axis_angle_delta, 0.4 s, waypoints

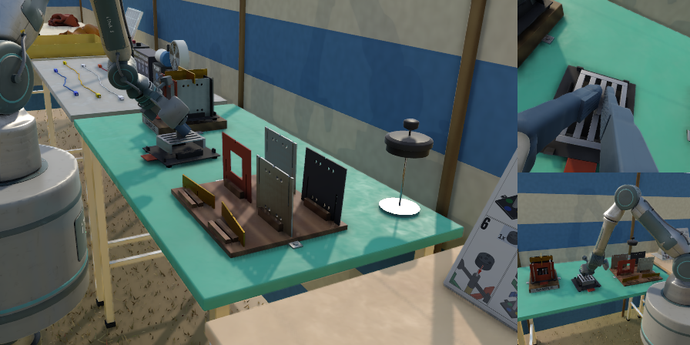R 457 429 924, 66 18 -73, 27 -96 0, 5. Camera 194 -995 1369, 30 88 -37, 95 -32 3

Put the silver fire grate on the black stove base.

position: 0.0 0.0 -1.4; rotation: -0.30 -0.33 0.90 0.4; gripper: 0.0
